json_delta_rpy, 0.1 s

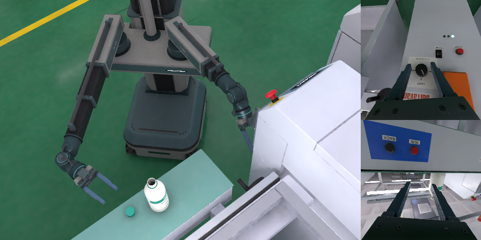R 884 37 943, 48 87 5, -87 49 0, 54. L 528 565 768, 59 43 -68, -69 71 -15, 50. Camera 1350 492 2229, -53 -16 -84, -15 98 -9

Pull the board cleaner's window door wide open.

{"left": {"position": {"x": -6.4, "y": -9.3, "z": -1.9}, "rotation": {"roll": 0.7, "pitch": 1.1, "yaw": -2.8}}}
